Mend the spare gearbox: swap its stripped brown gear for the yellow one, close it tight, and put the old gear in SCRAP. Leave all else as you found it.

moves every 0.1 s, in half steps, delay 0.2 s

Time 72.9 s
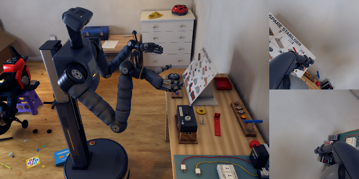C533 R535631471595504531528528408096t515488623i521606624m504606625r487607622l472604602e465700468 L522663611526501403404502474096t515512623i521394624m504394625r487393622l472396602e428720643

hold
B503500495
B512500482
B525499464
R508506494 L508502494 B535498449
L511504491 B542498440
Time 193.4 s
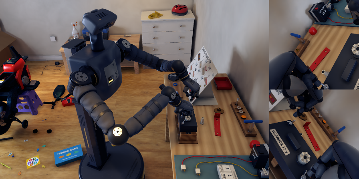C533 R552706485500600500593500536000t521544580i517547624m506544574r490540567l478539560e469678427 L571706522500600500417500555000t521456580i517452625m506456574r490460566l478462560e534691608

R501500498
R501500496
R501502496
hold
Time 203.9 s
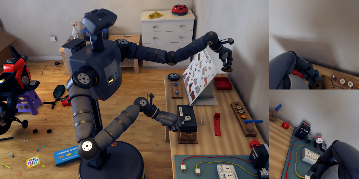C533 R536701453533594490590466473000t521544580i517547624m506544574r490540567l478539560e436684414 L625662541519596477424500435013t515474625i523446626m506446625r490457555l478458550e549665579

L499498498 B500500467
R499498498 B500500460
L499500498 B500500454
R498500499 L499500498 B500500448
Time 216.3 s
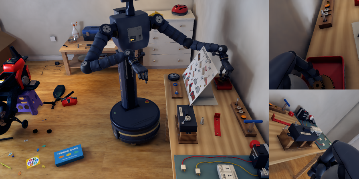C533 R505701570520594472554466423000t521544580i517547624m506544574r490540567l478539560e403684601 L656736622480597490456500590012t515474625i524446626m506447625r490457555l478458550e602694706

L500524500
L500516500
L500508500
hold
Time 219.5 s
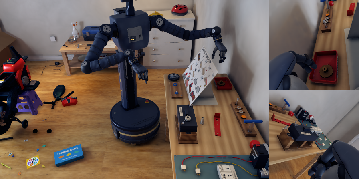C533 R505701570520594472554466423000t520544590i516557627m506543581r490539569l478538561e403684601 L648706649480597490455501590070t515496625i523411626m506411625r490459566l479461559e605687736

Rt496452517i505531496m499553529r498561541l493560538
Ri504517496m500537508r499552517l493561517
Rt499489498m500518500r500527501l498537498
Rt500496499r500513498l501514495
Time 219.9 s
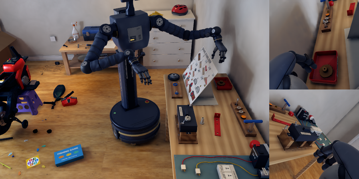C533 R505701570520594472554466423093t515492624i520602625m504597626r488594623l472588609e403684601 L648706649480597490455501590070t515496625i523411626m506411625r490459566l479461559e605687736

Rl501507496
hold
hold
hold
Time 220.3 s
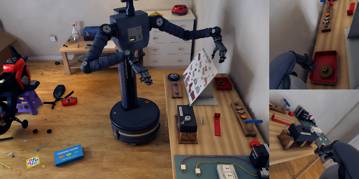C533 R505701570520594472554466423096t515488623i521605625m504606626r488606622l472603603e403684601 L648706649480597490455501590070t515496625i523411626m506411625r490459566l479461559e605687736

hold
Rl500499501
hold
Rl500501500
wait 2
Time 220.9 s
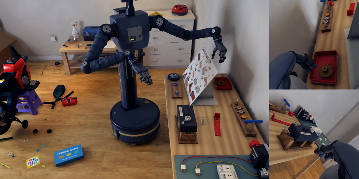C533 R505701570520594472554466423096t515488623i521605625m504606626r488606622l472604603e403684601 L648706649480597490455501590070t515496625i523411626m506411625r490459566l479461559e605687736

hold
hold
hold
hold
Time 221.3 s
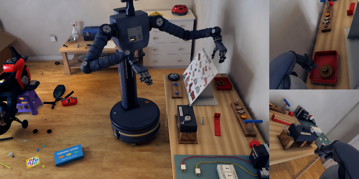C533 R505701570520594472554466423096t515488623i521605625m504606626r488606622l472604603e403684601 L648706649480597490455501590070t515496625i523411626m506411625r490459566l479461559e605687736

done
